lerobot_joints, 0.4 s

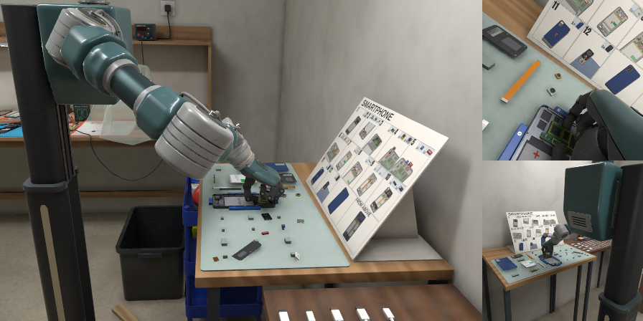R joints 59 43 -97 119 17 -72 94, 454 -51 855, 0 7 -100, 100 0 0, 13, tips 18 27 107, 18 66 108, 7 45 64, -10 42 57, -22 42 52. Torso joints 766. Base. Camera 308 -979 1306, 9 94 -33, 100 -8 2
{"j1.pos": 59.2, "j2.pos": 42.7, "j3.pos": -97.4, "j4.pos": 118.8, "j5.pos": 17.3, "j6.pos": -71.8, "j7.pos": 93.5, "grip.pos": 13, "thumb_x.pos": 17.9, "thumb_y.pos": 27.2, "thumb_z.pos": 106.6, "index_x.pos": 17.6, "index_y.pos": 65.8, "index_z.pos": 108.0, "middle_x.pos": 6.5, "middle_y.pos": 44.5, "middle_z.pos": 64.2, "ring_x.pos": -9.6, "ring_y.pos": 41.8, "ring_z.pos": 57.3, "little_x.pos": -21.7, "little_y.pos": 41.5, "little_z.pos": 51.9, "t1.pos": 765.7, "forward.pos": 0.0, "left.pos": 0.0, "turn_left.pos": 0.0}

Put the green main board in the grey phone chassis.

{"j1.pos": 59.2, "j2.pos": 42.7, "j3.pos": -97.4, "j4.pos": 118.9, "j5.pos": 17.3, "j6.pos": -71.8, "j7.pos": 93.5, "grip.pos": 15, "thumb_x.pos": 17.8, "thumb_y.pos": 25.7, "thumb_z.pos": 106.6, "index_x.pos": 17.4, "index_y.pos": 67.4, "index_z.pos": 108.0, "middle_x.pos": 6.6, "middle_y.pos": 44.6, "middle_z.pos": 64.3, "ring_x.pos": -9.8, "ring_y.pos": 41.3, "ring_z.pos": 57.8, "little_x.pos": -21.4, "little_y.pos": 41.5, "little_z.pos": 51.7, "t1.pos": 765.6, "forward.pos": -0.1, "left.pos": -0.1, "turn_left.pos": 0.0}
